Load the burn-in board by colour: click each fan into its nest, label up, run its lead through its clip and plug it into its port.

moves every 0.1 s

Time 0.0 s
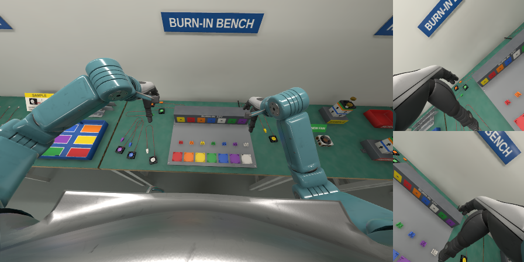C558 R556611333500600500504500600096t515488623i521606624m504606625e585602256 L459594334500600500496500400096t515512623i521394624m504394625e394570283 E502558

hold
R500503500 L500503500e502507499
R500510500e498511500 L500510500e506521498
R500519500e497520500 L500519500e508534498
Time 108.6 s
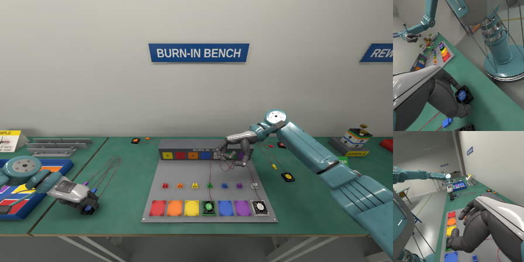C537 R528588317466557425409500542015t517526607i518568607m507544574e596577282 L402628302502600500400502500028t515485624i515427625m507457574e367556241 E500537

Lt500499500i500506500
Li500506500
Li500506500
Lt500498500i500502500
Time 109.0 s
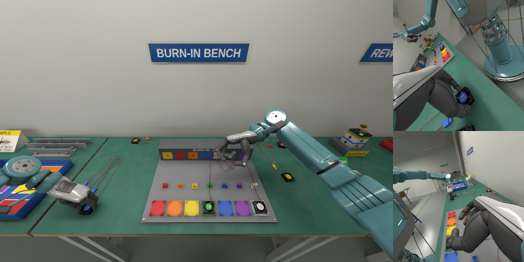C537 R528588317466557425409500542015t517526607i518568607m507544574e596577282 L402628302502600500400502500026t515486624i515433626m507457574e367556241 E500537

Lt500493500i501505499m500500499
Lt500488499i501508498m500500497
Lt501487499i502510497
L501500500m500500497
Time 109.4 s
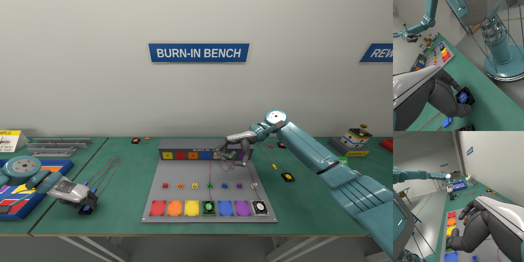C537 R528588317466557425409500542015t517526607i518568607m507544574e596577282 L402628302502600500400502500024t515485625i516435625m507457571e367556241 E500537

L501498500t500486498i501510497m500500497
L501492500t501486498m500500497
L501484501m500500497
L502475504501500500500
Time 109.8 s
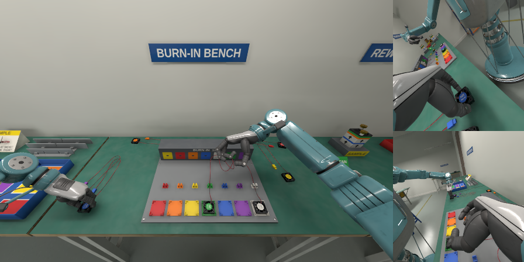C537 R528588317466557425409500542015t517526607i518568607m507544574e596577282 L402623303503600500400503500024t515484624i515434625m507457568e367555240 E500537

L504468507502501500500m500500497
L507461513503501501500
L510458518504501501500m500500497
L513456522505502502500
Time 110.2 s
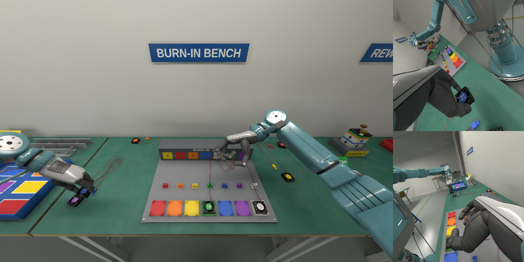C537 R528588317466557425409500542015t517526607i518568607m507544574e596577282 L406606309502600505400501502024t515484624i515434625m507457564e367552241 E500537

L514455524506502502500
L514455525506502502500m500499499
L514455525506502502500
L514455526507503502500
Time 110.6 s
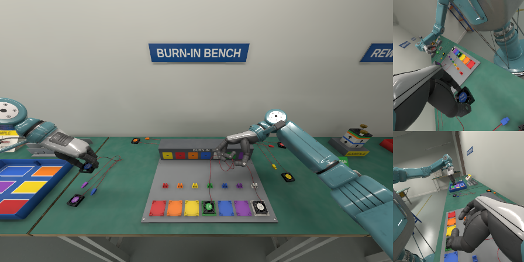C537 R528588317466557425409500542015t517526607i518568607m507544574e596577282 L412587320499599514400498505024t515484624i515434625m507456563e370553250 E500537

L514455525507503502500e511493528
L514455524506502502500e513488530
L514454523506502502500
L512454521507503502500
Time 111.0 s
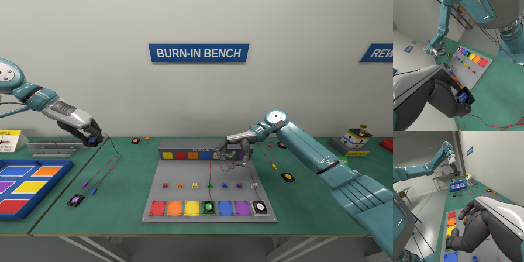C537 R528588317466557425409500542015t517526607i518568607m507544574e596577282 L417567330497597524401494509024t515484624i515434625m507456563e375549263 E500537

L510452518507503502500
L508450514507502501500
L507449511506502501500
L505449508506503502500
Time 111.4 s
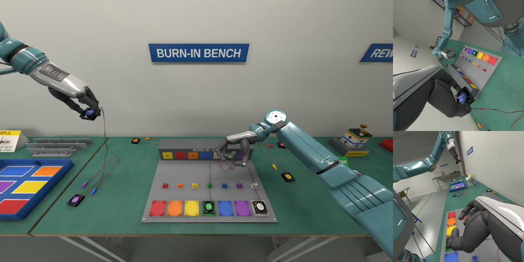C537 R528588317466557425409500542015t517526607i518568607m507544574e596577282 L421546337496594533401491512024t515484624i515434625m507456563e382541273 E500537

L505448507507503502500
L503448505507503502500e516469510
L502449503506503502500e515464506
L501454501506502501500e513464502
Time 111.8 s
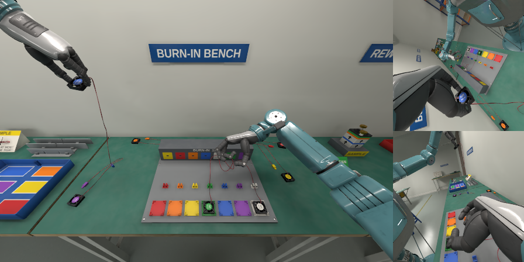C537 R528588317466557425409500542015t517526607i518568607m507544574e596577282 L422524339495591542402488515024t515484624i515434625m507456563e390528278 E500537

R500500500 L501461500505502501500e512470499
L500472499504501501500e508476498
L500483500502501501500e505483496
L500492500e503492498
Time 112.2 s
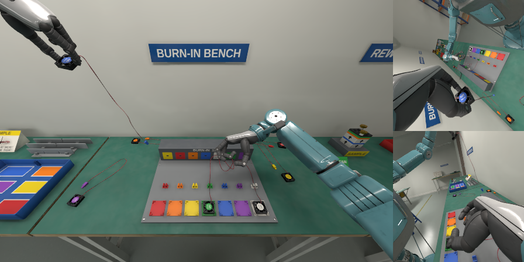C537 R528588317466557425409500542015t517526607i518568607m507544574e596577282 L422513339495589546402486517024t515484624i515434625m507456563e393516277 E500537

L500498500501500500500
hold
hold
hold
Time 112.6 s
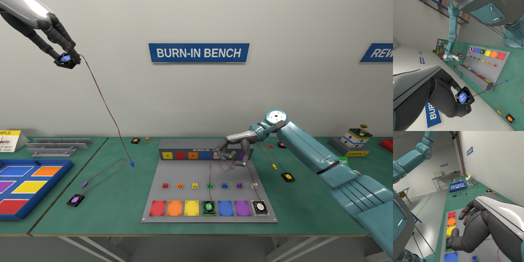C537 R528588317466557425409500542015t517526607i518568607m507544574e596577282 L422513339495588546402486516024t515484624i515434625m507456563e394516277 E500537

hold
L500500500
hold
hold
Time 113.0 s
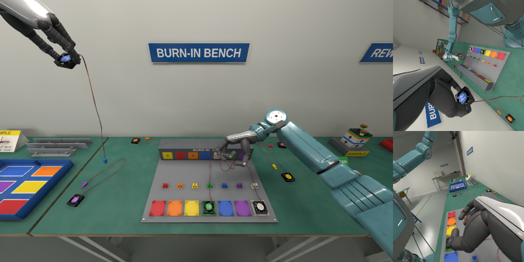C537 R528588317466557425409500542015t517526607i518568607m507544574e596577282 L422513338495588546402486516024t515484624i515434625m507456563e393516277 E500537

hold
hold
hold
hold
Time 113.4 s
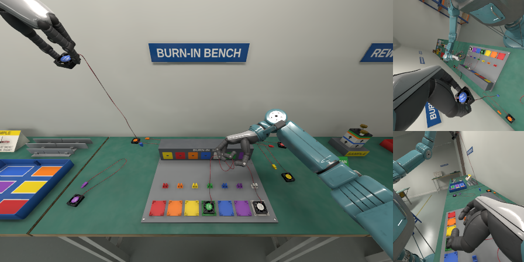C537 R528588317466557425409500542015t517526607i518568607m507544574e596577282 L422513338495588546402486516024t515484624i515434625m507456563e393516277 E500537

hold
hold
hold
hold
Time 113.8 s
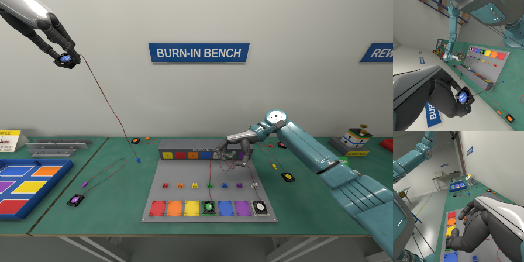C537 R528588317466557425409500542015t517526607i518568607m507544574e596577282 L422513338495588546402486516024t515484624i515434625m507456563e393516277 E500537

hold
hold
hold
hold
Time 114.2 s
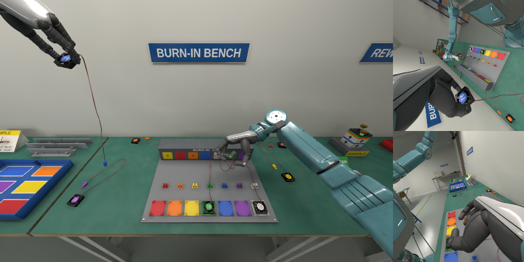C537 R528588317466557425409500542015t517526607i518568607m507544574e596577282 L422513338495588546402486516024t515484624i515434625m507456563e393516277 E500537

hold
hold
hold
L502500499499501500500
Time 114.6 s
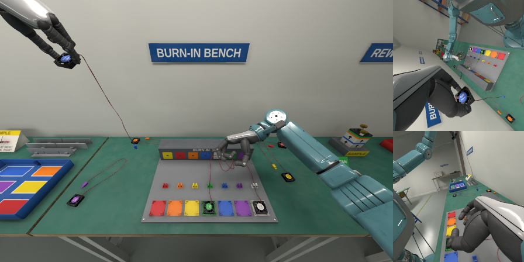C537 R528588317466557425409500542015t517526607i518568607m507544574e596577282 L422513338495589546402486516024t515484624i515434625m507456563e393516277 E500537

R499501500 L506499497
R498503500 L511498494500502499500
R497505500 L516498491499504498500
R497505500 L520498489498505498500
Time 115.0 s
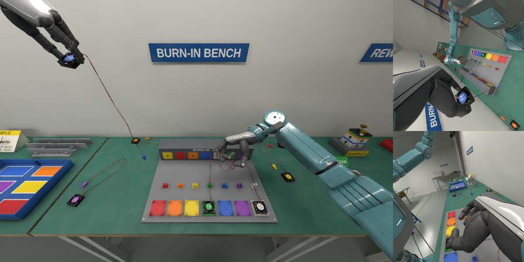C537 R527589317466557425409500542015t517526607i518568607m507544574e596577282 L428512335498589545403488521024t515484624i515434625m507456563e394516278 E500537

R497505500 L523498488498505498500
R497506500 L525497487499506498500
R496506500 L528497485498507498500
R496506499 L533496483497508498500
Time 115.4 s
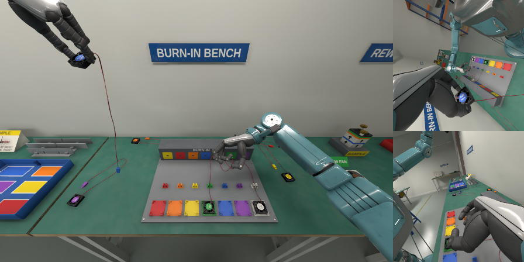C537 R525591317466557425409500542015t517526607i518568607m507544574e595578282 L439511329505590543405491530024t515484624i515434625m507456563e395517279 E500537

R497506500 L538496481497509497500
R497506500 L542495478497510497500e509497505
R496506500 L545495476496510497500
R497506500 L547495475496511497500
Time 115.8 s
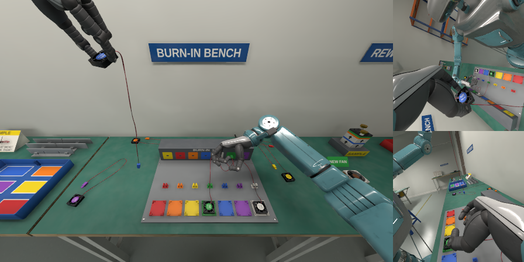C537 R524594317466557425409500541015t517526607i518568607m507544574e594579282 L458509319514592537410496544024t515484624i515434625m507456563e400516282 E500537

R497506500 L547495476496511497500
R497506500 L544495478496510497500
R496505500 L540495479496510497500
R496505500 L535496482497509497500
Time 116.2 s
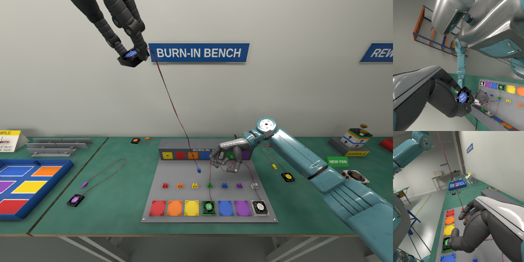C537 R522596317466557425409500542015t517526607i518568607m507544574e593580281 L476506310522593529418502557024t515484624i515434625m507456563e409515287 E500537

R496506500 L530497484497507498500e515496505
R497506500 L526497486497506499500
R497506500 L524497487498506499500
R497506500 L522498490498505499500
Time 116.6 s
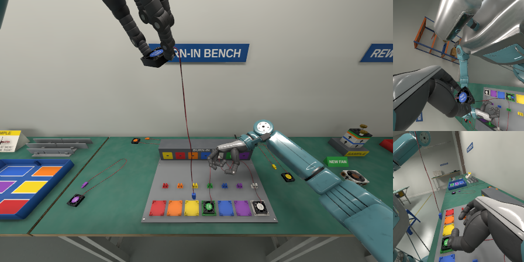C537 R521599317466557425409500542015t517526607i518568607m507544574e591581282 L488506304526594524423505564024t515484624i515434625m507456563e416513289 E500537

R497505500 L519498491498504499500
R498503500 L513498493499503499500
L508499496500502499500
hold
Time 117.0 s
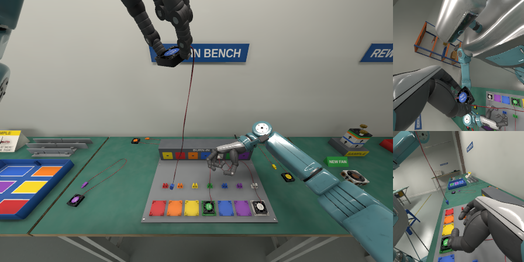C537 R520600317466557425409500542015t517526607i518568607m507544574e591582281 L493505301528594521426507567024t515484624i515434625m507456563e420512290 E500537

R499500500 L501500500
hold
R500500500
hold
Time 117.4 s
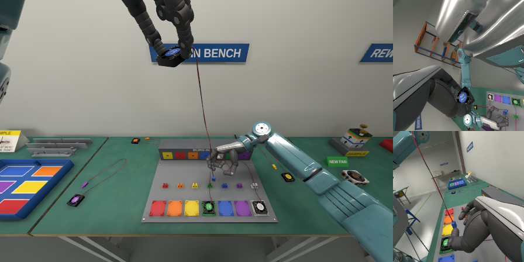C537 R520600317466557425409500542015t517526607i518568607m507544574e591582281 L493505301528594521426507567024t515484624i515434625m507456563e421512290 E500537

hold
hold
hold
hold
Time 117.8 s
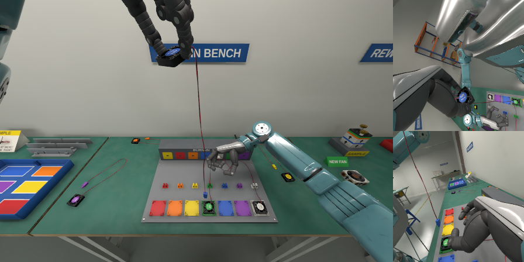C537 R520600317466557425409500542015t517526607i518568607m507544574e591582281 L493505301528594521426507567024t515484624i515434625m507456563e421512290 E500537

hold
hold
hold
hold
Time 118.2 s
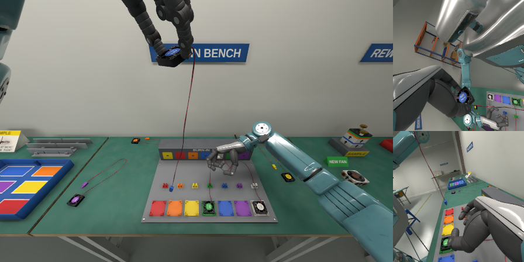C537 R520600317466557425409500542015t517526607i518568607m507544574e591582281 L493505301528594521426507567024t515484624i515434625m507456563e420512290 E500537

hold
hold
hold
hold
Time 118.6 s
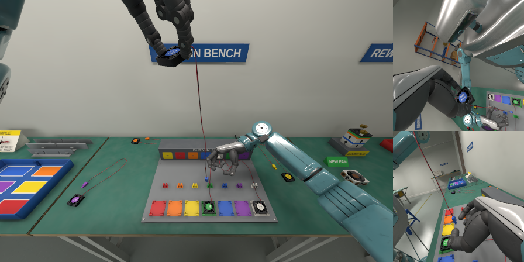C537 R520600317466557425409500542015t517526607i518568607m507544574e591582281 L493505301528594521426507567024t515484624i515434625m507456563e420512290 E500537

hold
hold
hold
hold
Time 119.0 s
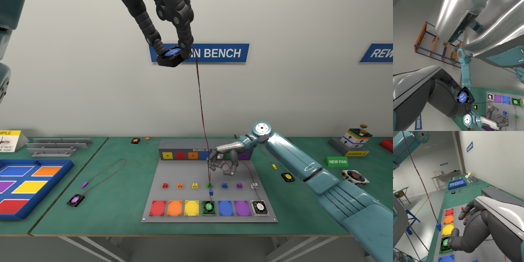C537 R520600317466557425409500542015t517526607i518568607m507544574e591582281 L493505301528594521426507567024t515484624i515434625m507456563e420512290 E500537

hold
Lt500487498m500499499
hold
hold
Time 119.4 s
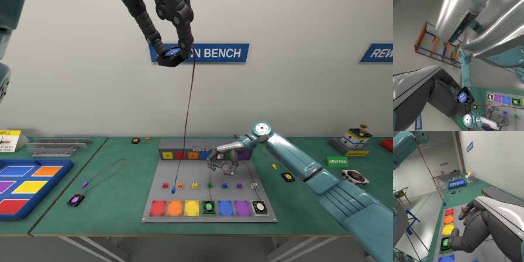C537 R520600317466557425409500542015t517526607i518568607m507544574e591582281 L493505301528594521426507567024t515484624i515434625m507455562e420512290 E500537

hold
hold
hold
hold
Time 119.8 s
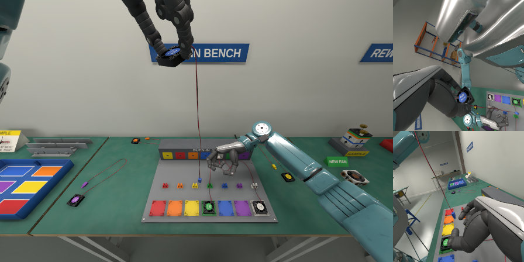C537 R520600317466557425409500542015t517526607i518568607m507544574e591582281 L493505301528594521426507567024t515484624i515434625m507455562e420512290 E500537

hold
hold
hold
hold
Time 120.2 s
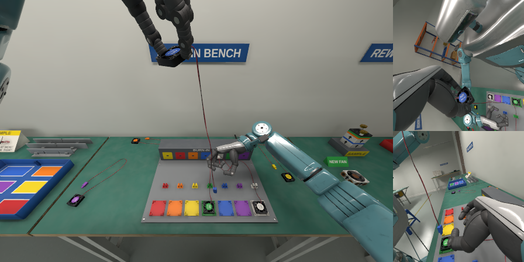C537 R520600317466557425409500542015t517526607i518568607m507544574e591582281 L493505301528594521426507567024t515484624i515434625m507455562e420512290 E500537

hold
hold
hold
hold
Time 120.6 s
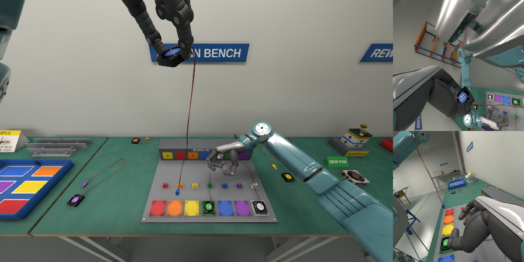C537 R520600317466557425409500542015t517526607i518568607m507544574e591582281 L493505301528594521426507567024t515484624i515434625m507455562e420512290 E500537

hold
hold
hold
hold
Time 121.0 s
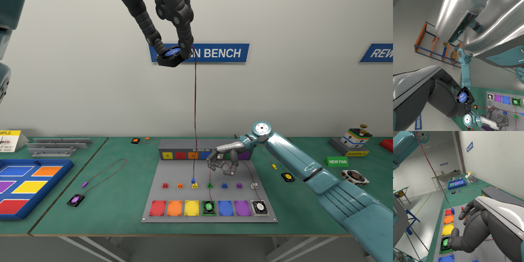C537 R520600317466557425409500542015t517526607i518568607m507544574e591582281 L493505301528594521426507567024t515484624i515434625m507455562e420512290 E500537

hold
hold
hold
hold
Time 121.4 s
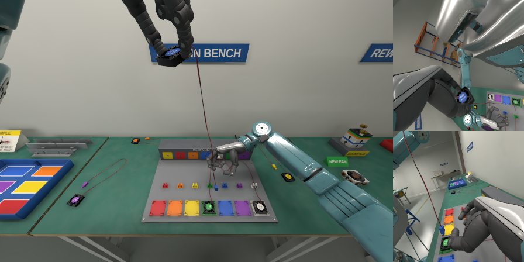C537 R520600317466557425409500542015t517526607i518568607m507544574e591582281 L493505301528594521426507567024t515484624i515434625m507455562e420512290 E500537

hold
hold
hold
hold
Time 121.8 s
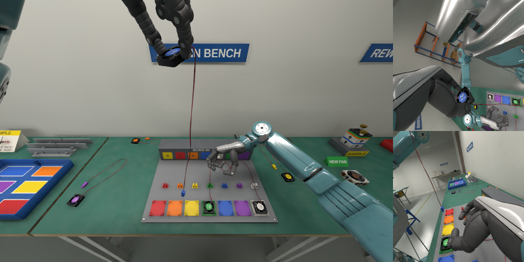C537 R520600317466557425409500542015t517526607i518568607m507544574e591582281 L493505301528594521426507567024t515484624i515434625m507455562e420512290 E500537

hold
hold
hold
hold
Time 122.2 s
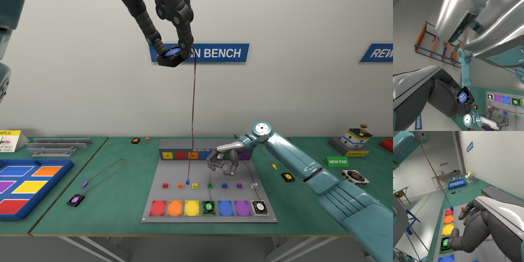C537 R520600317466557425409500542015t517526607i518568607m507544574e591582281 L493505301528594521426507567024t515484624i515434625m507455562e420512290 E500537

hold
hold
hold
hold
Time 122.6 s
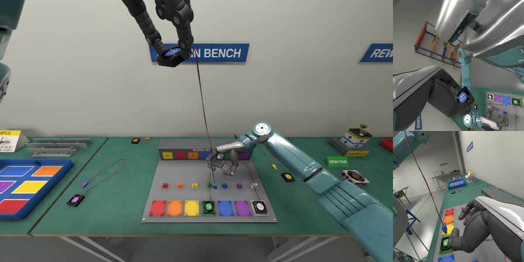C537 R520600317466557425409500542015t517526607i518568607m507544574e591582281 L493505301528594521426507567024t515484624i515434625m507455562e420512290 E500537

hold
hold
hold
hold
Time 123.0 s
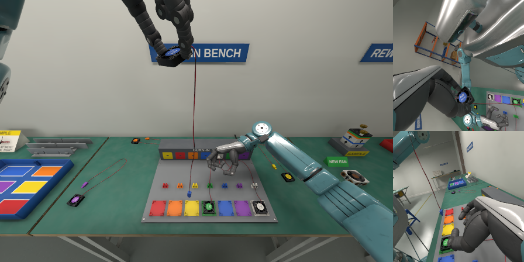C537 R520600317466557425409500542015t517526607i518568607m507544574e591582281 L493505301528594521426507567024t515484624i515434625m507455562e420512290 E500537

hold
hold
hold
hold
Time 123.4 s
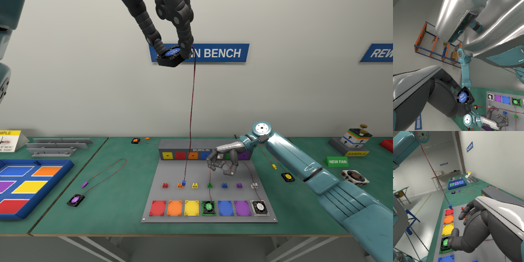C537 R520600317466557425409500542015t517526607i518568607m507544574e591582281 L493505301528594521426507567024t515484624i515434625m507455562e420512290 E500537

hold
hold
hold
hold
